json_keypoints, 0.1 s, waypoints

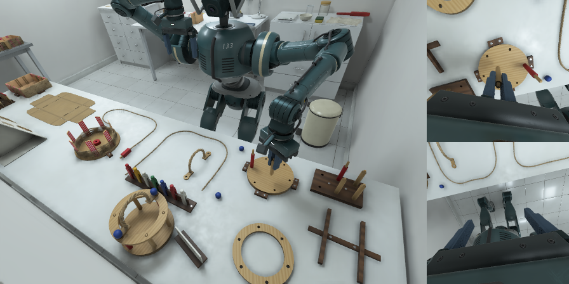R 281 -66 1105, 0 0 -100, 0 -100 0, 110. L 501 395 885, 0 0 -100, -51 -86 0, 12. Base. Camera 955 458 1407, -61 -38 -69, -47 88 -7
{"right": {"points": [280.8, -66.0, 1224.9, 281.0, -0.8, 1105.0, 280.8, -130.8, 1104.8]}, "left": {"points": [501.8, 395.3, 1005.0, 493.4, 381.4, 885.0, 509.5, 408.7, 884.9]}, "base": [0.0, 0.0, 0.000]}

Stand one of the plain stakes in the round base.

{"left": {"points": [524.2, 360.2, 1000.3, 519.1, 350.6, 880.4, 529.4, 368.0, 880.2]}, "base": [-0.6, 0.1, 0.000]}
